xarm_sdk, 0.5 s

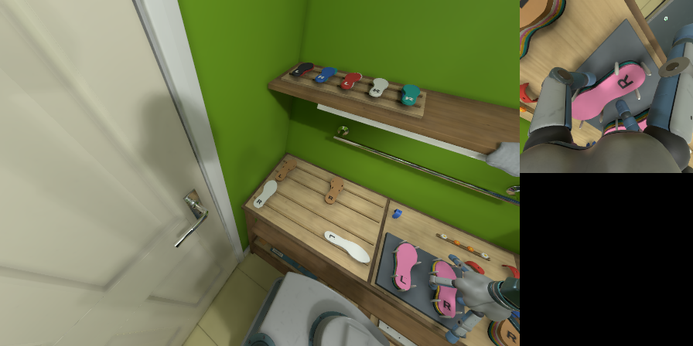R 390 -274 812, 12 0 -99, -3 100 0, 56, tips 0 -37 157, 123 0 139, 0 38 157, -122 0 140. Base. Camera 4 205 1495, 53 35 -77, 55 -83 0
arm.set_servo_cartesian([389.6, -273.9, 812.3, -179.9, 7.1, -178.5])
arm.set_gripper_position(299)
arm.move_thumb(0.0, -37.0, 157.4)
arm.move_index(122.6, 0.0, 139.5)
arm.move_middle(0.0, 38.4, 157.4)
arm.move_ring(-121.6, 0.0, 140.4)
base.move(0.0, 0.0, 0.0)

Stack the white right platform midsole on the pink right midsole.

arm.set_servo_cartesian([389.8, -272.6, 839.3, -179.9, 7.1, -178.5])
arm.set_gripper_position(269)
arm.move_thumb(0.0, -36.0, 157.4)
arm.move_index(123.3, 0.0, 138.7)
arm.move_middle(0.0, 36.9, 157.6)
arm.move_ring(-123.6, 0.0, 138.4)
